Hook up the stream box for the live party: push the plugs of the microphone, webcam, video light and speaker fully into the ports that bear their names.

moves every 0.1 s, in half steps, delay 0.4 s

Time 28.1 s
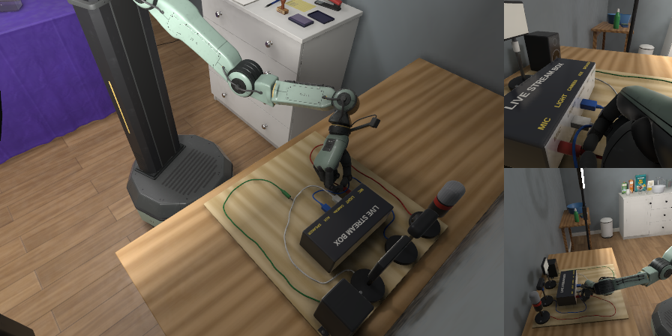C550 R570694394534584458422500437000t522544629i525563631m508553577r487551569e496656480

R456478518
R433482511503498501500i500502500
R414490505506498504500i500500499
R402498499504498505500i500499500
R397506497504498505500
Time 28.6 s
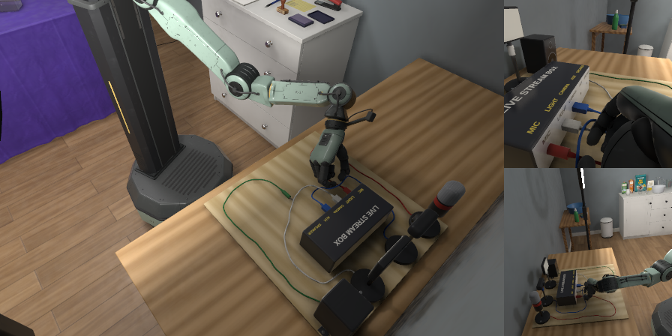C550 R566691397534584458423500437007t522538629i524575631m508552589r487549579e493660482

R397514497504498505500
R405520495
R417524497502500504500
R438522500
R460518499
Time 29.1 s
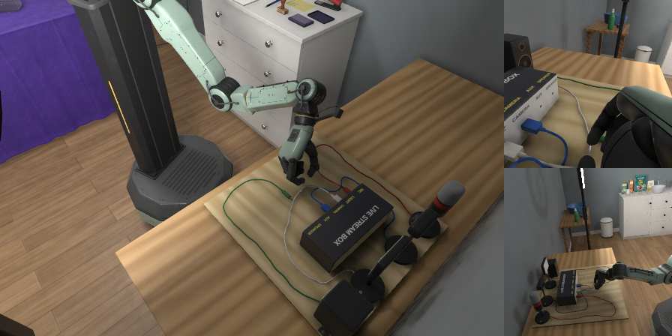C550 R540690398533586462424501435007t522538628i524575631m508552590r487549579e478676484

R479510498
hold
R500500500500500500500
hold
hold
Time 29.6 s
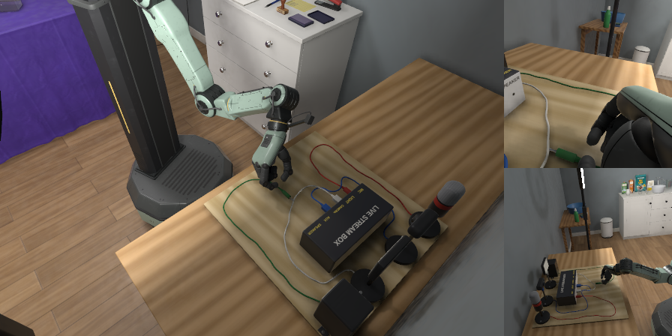C550 R523695398532587463425500434006t522538628i524575631m508552590r487549579e464686487

R502508499
R505518496
R507524492
R507526492i500499500
R506522495t500503500i500495500
R505516496t500504500i501495500
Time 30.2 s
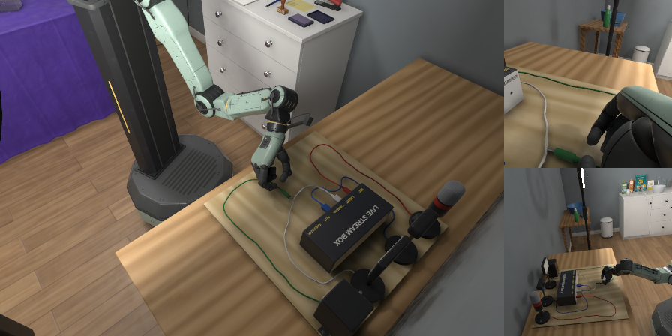C550 R523696398532587463425500434006t522538628i524575631m508552590r487549579e463686488

Ri501494500
R500504500t500503500i501495499
Ri500495500
Rt500503500i500495500
Rt500504500i501495500
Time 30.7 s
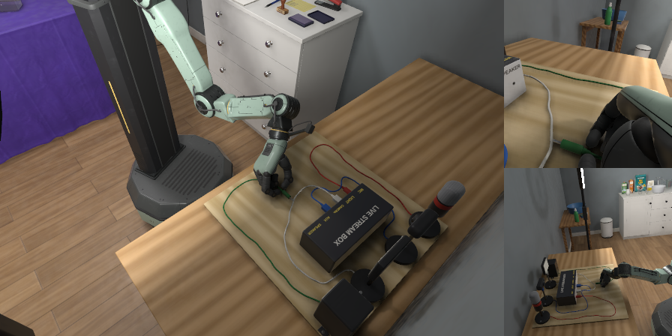C550 R525702396532587463425500434002t522540628i524571631m508552590r487549579e463686488

hold
Rt500501500i500498499
Rt500504498i500496497m500500498r500500498
R497502499i501495497m500500496r500500496
R496490502t500505498i501495497
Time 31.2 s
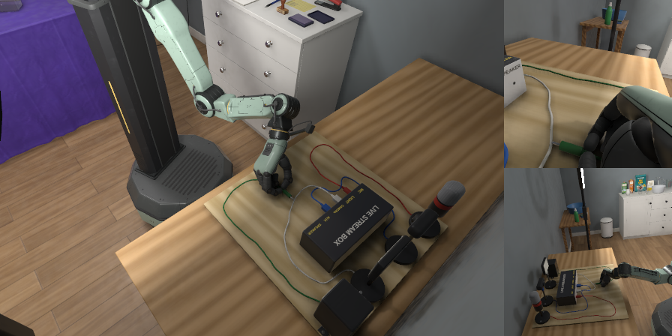C550 R525702396533587463425500434000t523543629i525564631m508552590r487549579e463686488

R495476503t500506498m500500496r500500497
R495466485500504500500i501494497m500500496r500500497
R495468460503506501500t500505498i501495498m500500496r500500497
R497476435504510505500m500500496r500500497
R497484418504512505500m500500496r500501497
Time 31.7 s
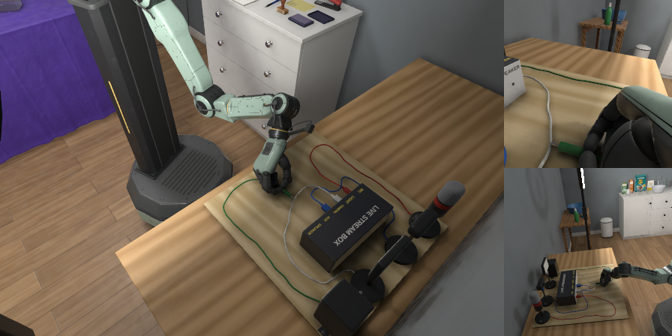C550 R524701396532587463425500434000t523543628i525563630m508552586r487549576e463686488

R507490415503510503500t501506498i501494497m500500496r500501497
R517494422503506503500t501507497i501493496m500500497r500501497
R524496438t501508496i501492495m500501497
R526500457t501509496i502491495r500501498
R521500475499500498500t501510495i502490494r500502499
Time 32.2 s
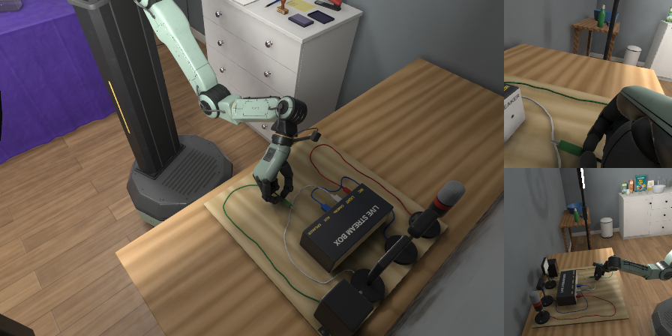C550 R523694381527589464419500441000t522544629i525563631m508553580r487549571e469678478

R513500485t501511494i502489493
R507500492t501510495i502490494r500501499
R506500495t501507496i501493495m500501499
Rt501505497i498494496
Rt502505497
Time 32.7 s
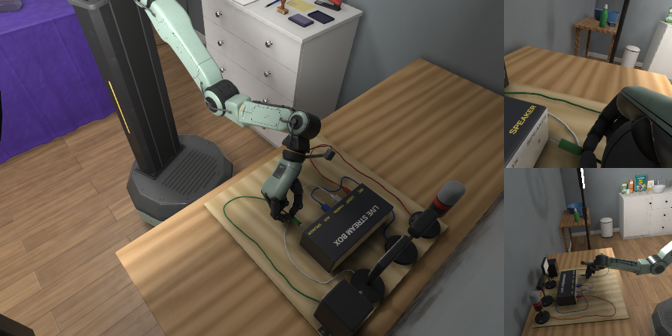C550 R528694368525590465418500442000t522544629i525563631m508554576r487551568e476666466

R500500500t502505498
Ri501495497
hold
R500500500501500502500
R500498500504500505500
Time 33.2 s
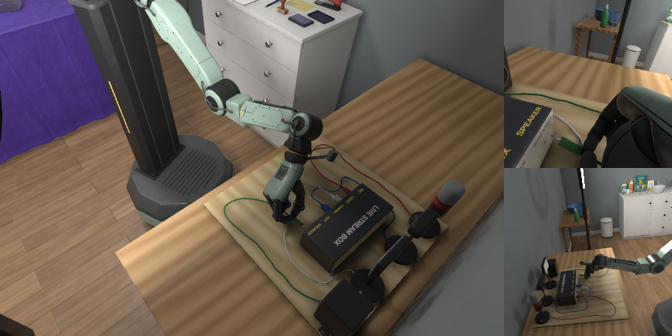C550 R530694367526590464418501442000t522544629i525562631m508555575r487552567e477665466

R500498500507498506500
R500498500510498507500
R499498498510498507500
R501498497507498506500
R500500500507500506500
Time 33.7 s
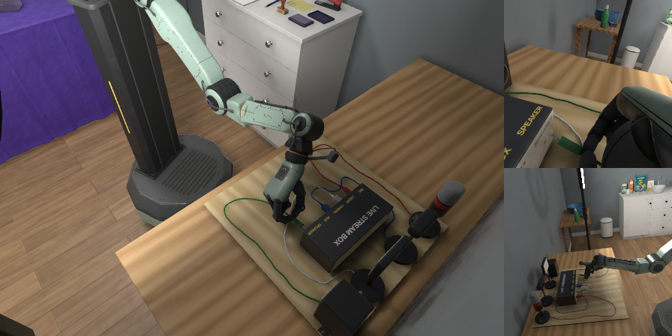C550 R530694367524591466418500442000t522544629i525562631m508555575r487552567e478664465

R500498500507500506500
R500498500508498507500
R500500500510498507500
R500498500509498505500
R500498500507498506500
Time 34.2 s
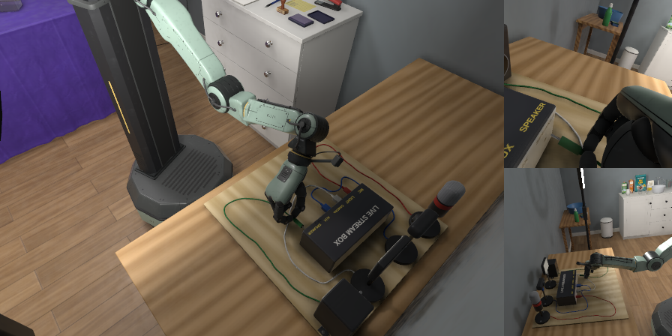C550 R530693367519595474419500441000t522544629i525562631m508555575r487552567e480659462

R500498500508498507500
R500498500508498507500
R499498498507498506500
R501498497507498506500
R500500500507500506500
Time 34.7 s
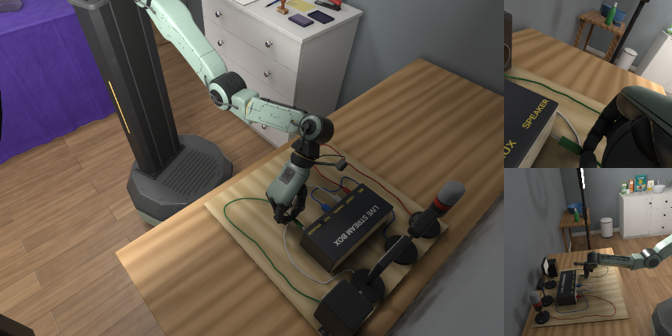C550 R529694367514597481420500440000t522544629i525562631m508555575r487552567e482654459

R500498500507500506500
hold
hold
hold
R502500499502496499500
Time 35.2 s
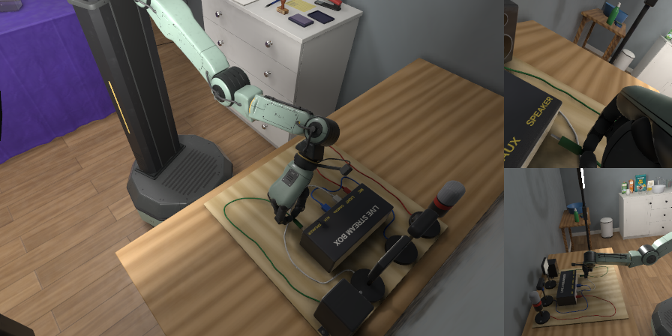C550 R529693367508599489421499439000t522544629i525562631m508555575r487552567e485647456

R504498498502494499500
R501498497500492500500
R501498497500492500500
R503498497499494498500
R505496496499496498500
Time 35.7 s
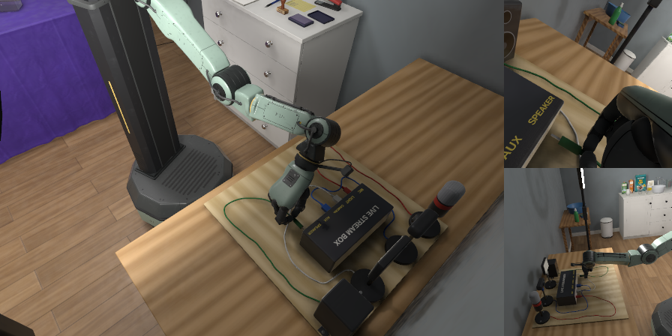C550 R529693367508599491422500437000t522544629i525562631m508555575r487552567e485645455

R505500496499496498500
R505502496497498497500
R505502496496500495500
R503502497496500495500m500500501
R501504497494500496500
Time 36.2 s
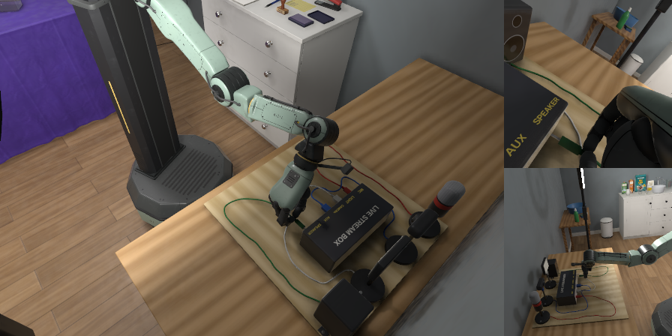C550 R530693366509599491426500433000t522544629i525562631m508555575r487552567e484647455

R503504497494500496500t501507497
R508502494496500495500t502506497
R511500490t502507497i501493496
R516498486t503508496i502492495
R515498484t502509495i502491494
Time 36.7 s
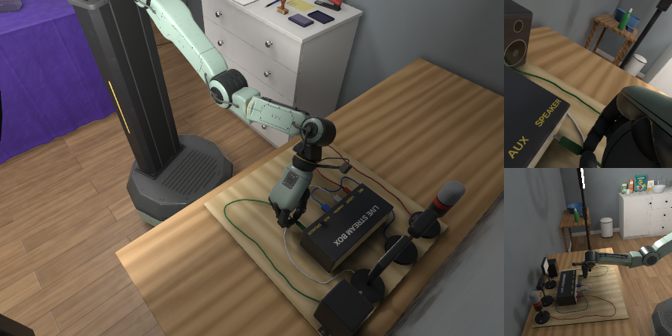C550 R531694365512598487426500432000t522544629i525562631m508554576r487552567e483650456

R516496486t502510495i502490494
Rt502511495i502489493
hold
hold
R504498498
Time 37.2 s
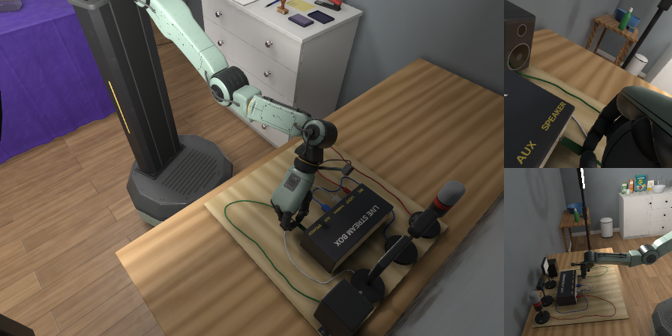C550 R532694363514598486426500433000t522545629i525563632m508555576r487552567e484647455

R501498502t502508496i502491495
R500500504t500503498i500497498
R498500505t499500500i499500500
R498500505t499499500i499501500
R496498506t500498500
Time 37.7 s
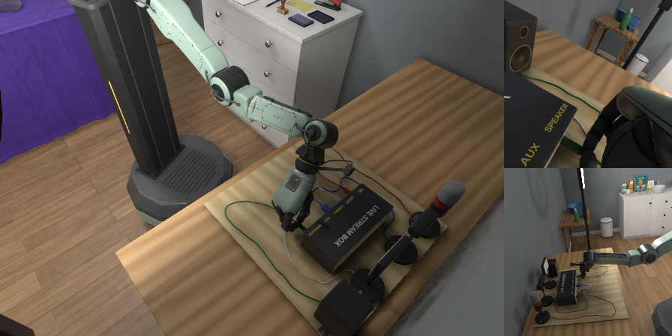C550 R533694362514598485426500433000t522545629i525564632m508555576r487552567e485646455

R489488514i500502500
R484476523499500498500t500499500m500499502r500499502
R493470541496500495500t500496500i499506499m500499506r500498506
R505468557490502493500t500493500i499508499m500500507
R516468572486502489500t500490500i499510499m500500507r500499506
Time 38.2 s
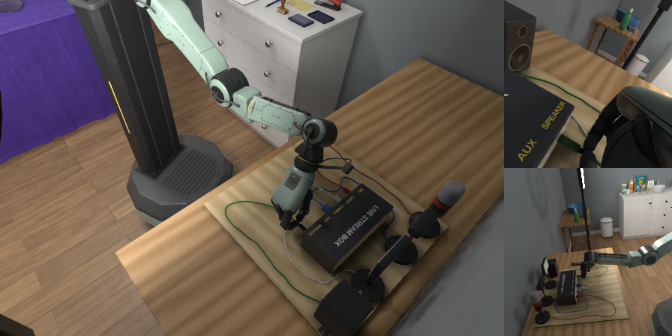C550 R533693363514598485426500432000t522544629i525564632m508555576r487552567e484648456

R526468585484502485500t500489501i499511499r500499506
R531472587484502485500t500489501i498511499m500499505r500499506
R531474581484502485500t500489501i499511500m500499505r500499504
R523480564488502488500t500493499i499508500
R516486543492502493500t500497499
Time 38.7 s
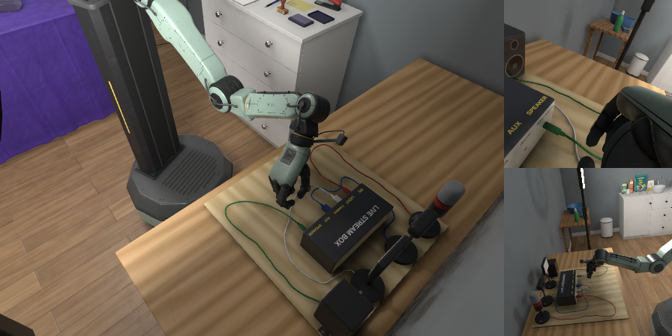C550 R533684378522595477426500433010t522535629i524575631m508554584r487550574e481662466

R510492522497500497500t500500499
R503498507
R501500502500500500500
hold
hold
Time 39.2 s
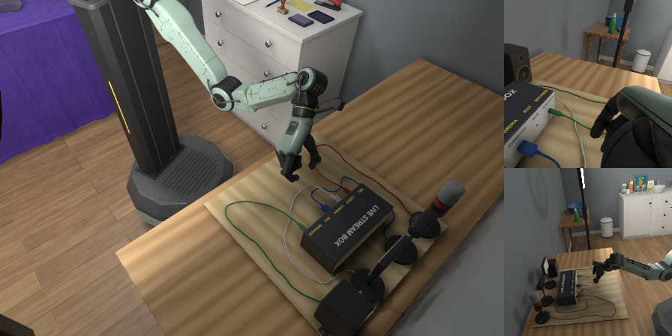C550 R540678395531588465425501434028t522523629i522588630m508553590r487548579e480671479

hold
hold
hold
hold
hold
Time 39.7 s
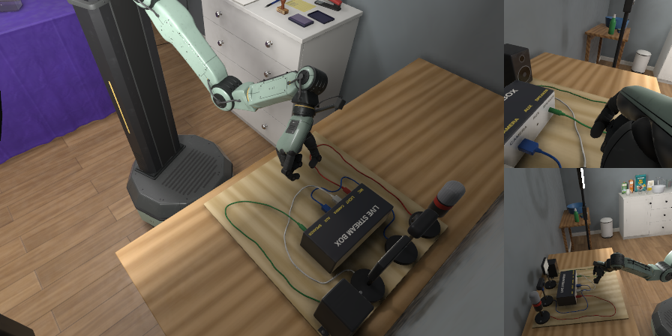C550 R540678396531588465425500434027t522524629i522588630m508553590r487548579e480672480

hold
hold
hold
hold
hold
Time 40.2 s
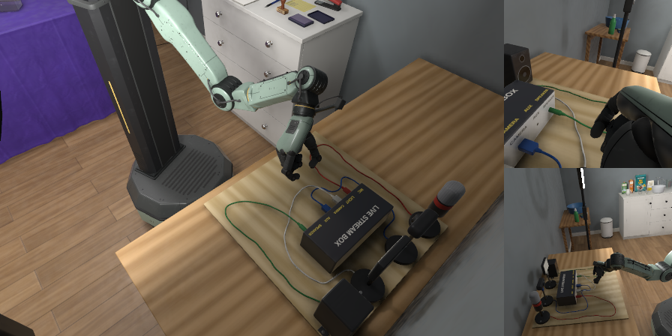C550 R540678395531588465425500434027t522524629i522588630m508553590r487548579e480672480

done
